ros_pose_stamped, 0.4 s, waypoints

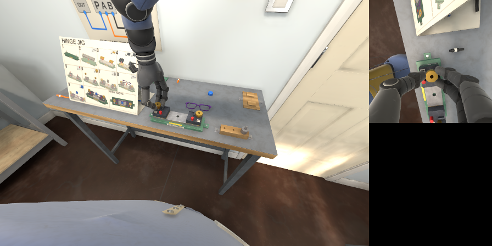R 472 300 80, 1 -1 -100, 100 -10 1, 19, tips 0 -21 176, 15 19 178, -15 20 178. Base. Camera 127 29 426, 62 25 -75, 38 -93 0
pose: {position: {x: 0.4719, y: 0.2998, z: 0.0803}, orientation: {x: 0.741, y: 0.672, z: 0.001, w: 0.007}}
gripper: {position: 0.0187}
thumb: {thumb_x: 0.0000, thumb_y: -0.0213, thumb_z: 0.1762}
index: {index_x: 0.0152, index_y: 0.0194, index_z: 0.1778}
middle: {middle_x: -0.0152, middle_y: 0.0204, middle_z: 0.1779}
base: {forward: 0.0000, left: 0.0000, turn_left: 0.000}

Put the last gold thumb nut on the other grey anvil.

pose: {position: {x: 0.4728, y: 0.3017, z: 0.0788}, orientation: {x: 0.907, y: 0.421, z: -0.002, w: 0.006}}
gripper: {position: 0.0039}
thumb: {thumb_x: 0.0000, thumb_y: -0.0101, thumb_z: 0.1724}
index: {index_x: 0.0152, index_y: 0.0108, index_z: 0.1745}
middle: {middle_x: -0.0152, middle_y: 0.0115, middle_z: 0.1750}
